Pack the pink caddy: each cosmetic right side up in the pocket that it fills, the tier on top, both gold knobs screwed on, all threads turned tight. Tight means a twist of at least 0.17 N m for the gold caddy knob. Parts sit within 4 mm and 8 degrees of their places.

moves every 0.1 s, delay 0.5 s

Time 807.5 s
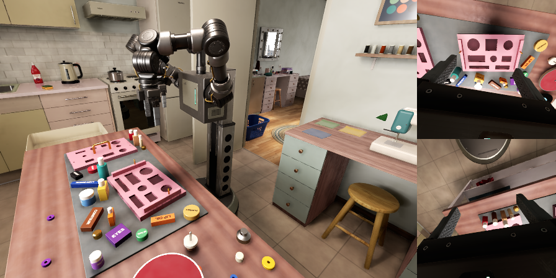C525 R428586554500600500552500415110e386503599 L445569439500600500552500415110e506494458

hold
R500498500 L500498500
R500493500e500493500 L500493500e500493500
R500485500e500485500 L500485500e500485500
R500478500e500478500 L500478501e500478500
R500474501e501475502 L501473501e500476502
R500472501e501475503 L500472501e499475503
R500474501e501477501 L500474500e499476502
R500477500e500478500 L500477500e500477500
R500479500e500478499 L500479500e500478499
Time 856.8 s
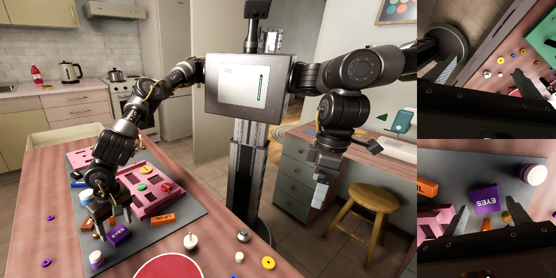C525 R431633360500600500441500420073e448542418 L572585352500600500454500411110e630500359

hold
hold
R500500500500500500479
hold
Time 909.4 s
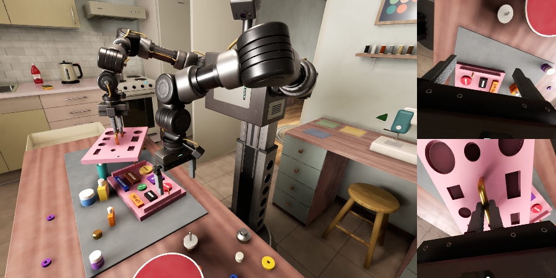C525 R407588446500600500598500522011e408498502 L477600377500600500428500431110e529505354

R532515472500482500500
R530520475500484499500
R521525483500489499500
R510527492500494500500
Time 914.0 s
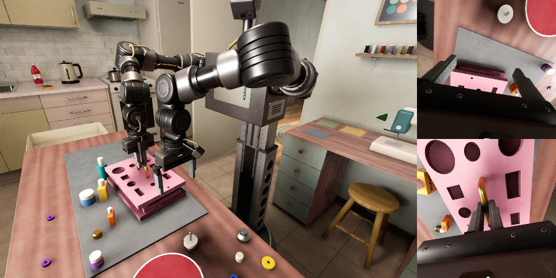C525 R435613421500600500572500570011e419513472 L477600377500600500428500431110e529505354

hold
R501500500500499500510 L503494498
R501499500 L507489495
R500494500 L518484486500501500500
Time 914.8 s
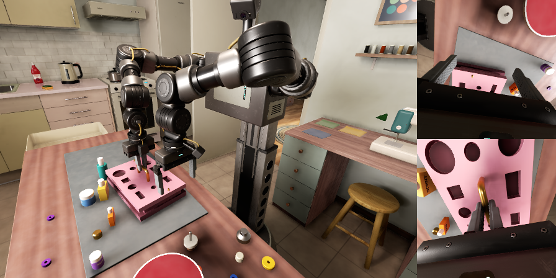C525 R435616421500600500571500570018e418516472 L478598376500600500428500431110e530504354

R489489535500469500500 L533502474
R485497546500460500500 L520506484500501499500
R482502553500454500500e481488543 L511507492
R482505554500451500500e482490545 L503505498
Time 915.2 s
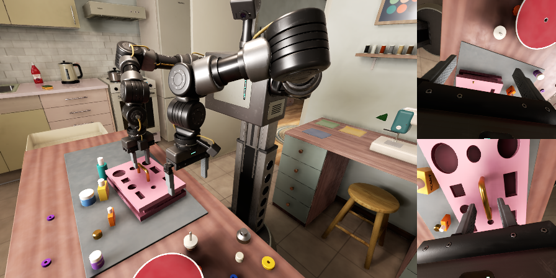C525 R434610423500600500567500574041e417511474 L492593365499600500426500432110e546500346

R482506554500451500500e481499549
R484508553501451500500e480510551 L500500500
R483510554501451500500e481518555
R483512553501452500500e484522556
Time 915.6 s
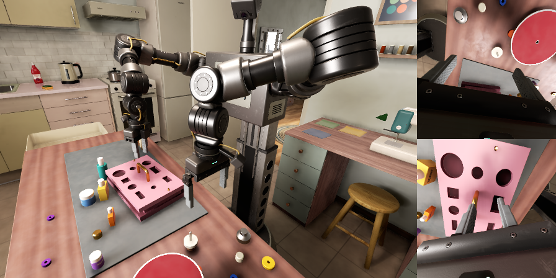C525 R429607439499600500523500597041e411505488 L502595357500600500425500433110e556501343

R483513553500452500500e488524559
R483514553500451500500e493520558
R483516552500452500500e496523561
R484517551500453500500e501522557
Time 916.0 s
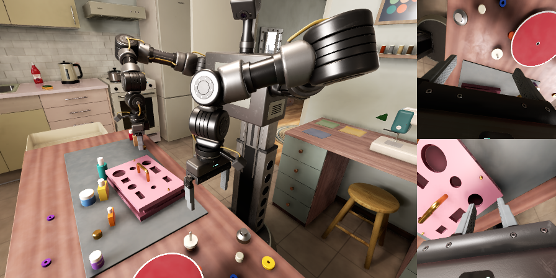C525 R423610458500600500464500593041e405506503 L502595357500600500425500433110e556502343

R485519551501453500500
R485521547500456500500e508520549
R486522542500460500500e509521546
R489523535500468500500
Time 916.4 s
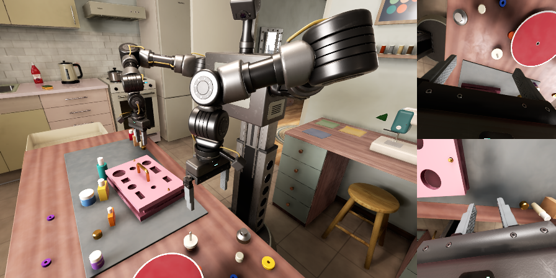C525 R417615479500600499414500552041e400514527 L502595357500600500425500433110e556502343

R491521526500476501500
R495518515500486500500
R498513507500493500500
R500507502
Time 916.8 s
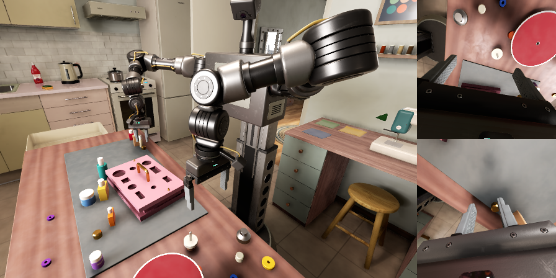C525 R410624501501600500401501486041e403525553 L502595357500600500425500433110e556502343

hold
hold
hold
R500502500500499500500
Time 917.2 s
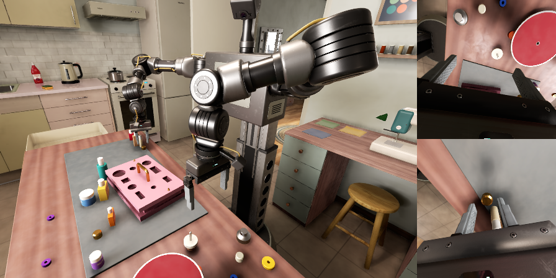C525 R408632508501600500407501463041e405529560 L502595357500600500425500433110e556501343

R500505500
R500510500
R500513500e500511498
R500513500e500512498
R500511500500500500474e500509499
R500506500e500504499
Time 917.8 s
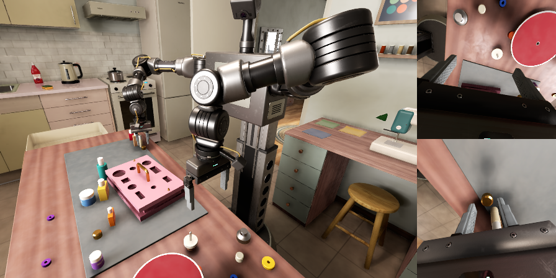C525 R408633508500600500407500462041e405530560 L502595357500600500425500433110e556501343

Re500501499
hold
R500499499
R500494499
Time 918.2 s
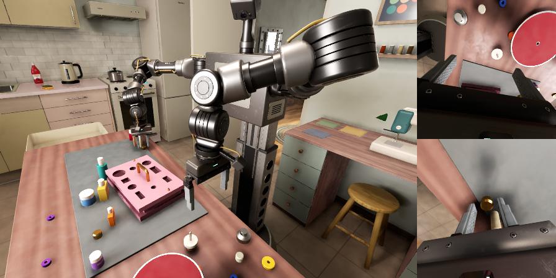C525 R408637508501600500407500462041e405533559 L502595357500600500425500433110e556502343

R502487496500499500500
R508478486500494500500
R515473474500488500500
R521473461500482500500
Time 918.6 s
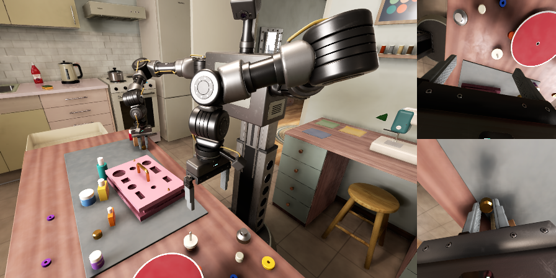C525 R408638508501600500407500462024e405534559 L502595357500600500425500433110e556502343

R525477454501479500500
R527481449501477500500
R528484449500477500500
R528486449500477500500e498490436
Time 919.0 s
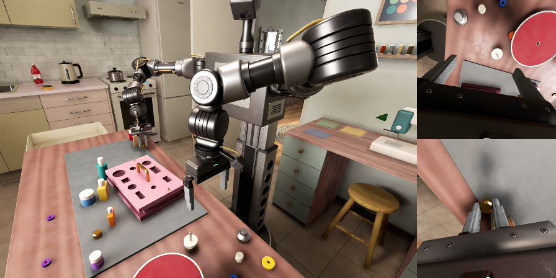C525 R409632505500600499410500457024e404531556 L502595357500600500425500433110e556502343

R528487449500477500500e502487435
R529489448500477500500
R529490448499477499500
R529491447499476499500
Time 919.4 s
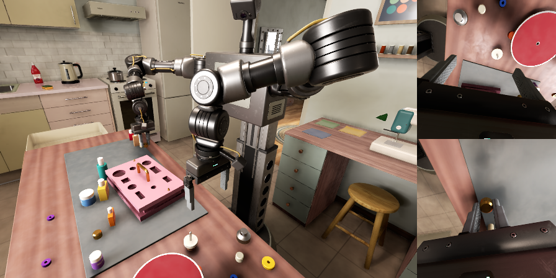C525 R418624489500600500423500436024e400528540 L502595357500600500425500433110e556502343

R528492448500476500500
R528494449500476500500
R529494447499476500500
R528495448499477500500e528494449
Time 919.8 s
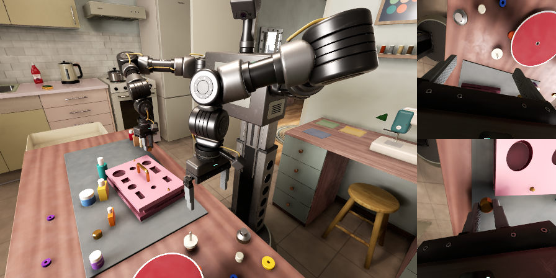C525 R429619469500600501447500415024e400524515 L502595357500600500425500433110e556501343

R529496447500477500500
R528497448500477500500
R529498448499476500500
R528501448499476500500
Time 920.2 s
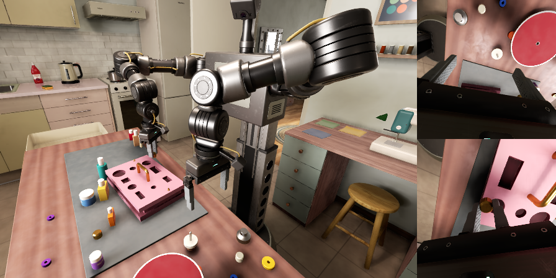C525 R440616448500600501478501403024e407522491 L502595357500600500425500433110e556501343

R527504450499477500500
R524507456500480500500
R519510466499484500500
R512511479499490500500
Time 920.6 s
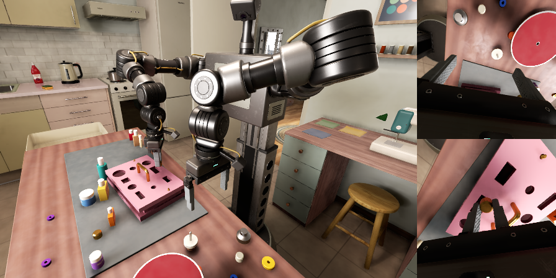C525 R451615426500600501510501400024e419520471 L502595357500600500425500433110e556502343

R505511490499495500500
R501507497
hold
hold
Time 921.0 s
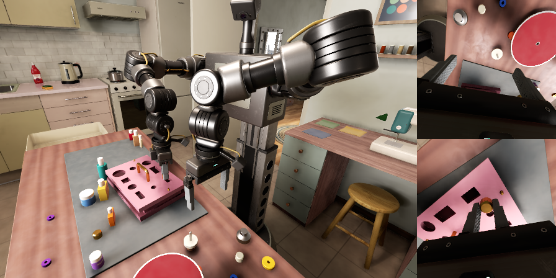C525 R462616407500600501540501408024e434521454 L502595357500600500425500433110e556502343

hold
R499501500
R498502500
R498505500
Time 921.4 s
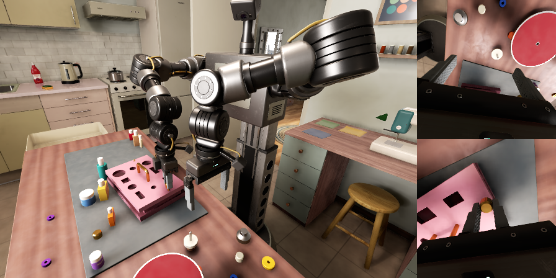C525 R465620401500600500549500413024e440524450 L502595357500600500425500433110e556502343

R499507500
R500508500
R500506500500504500500
R500504500500523500500
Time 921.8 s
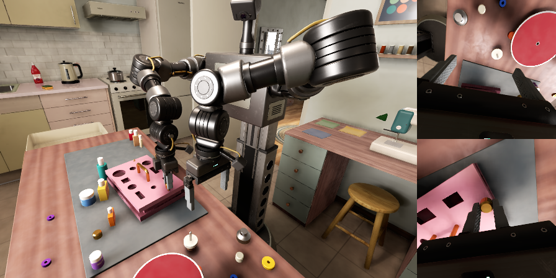C525 R465620400500600500549500413024e440524450 L502595357500600500425500433110e556502343

R500503500500545500500
R500503501500558500500
R500503501500561500500e497510502
R500503501500561500500e499503500
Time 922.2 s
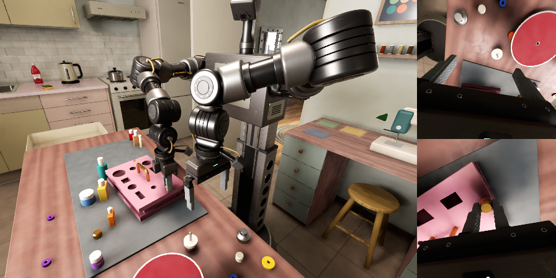C525 R464623400500600500549500413024e440526449 L502595357500600500425500433110e556502343

R500503501500561500500e499502500
R500503501500562500500e499503500
R501503501500562500500e499504499
R501503501500561500500e500501499
